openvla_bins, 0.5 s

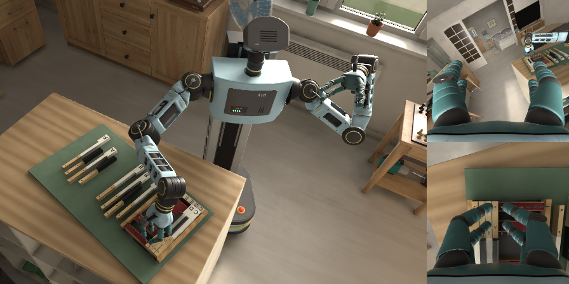R -206 312 1151, -36 79 49, -76 -56 33, 15, tips 19 -15 131, 19 15 131, -19 16 131, -19 -20 131. L 439 -157 1176, -61 61 -50, -75 -23 63, 112, tips 19 66 131, 19 -66 131, -19 -66 131, -19 66 131. Base. Camera 1184, 12 -64 -76

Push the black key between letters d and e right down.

122 133 137 130 130 127 37 128 128 128 128 128 128 128 128 128 128 129 128 128 128 128 128 128 128 255 128 128 128 128 128 128 128 128 128 128 128 128 128 128 128
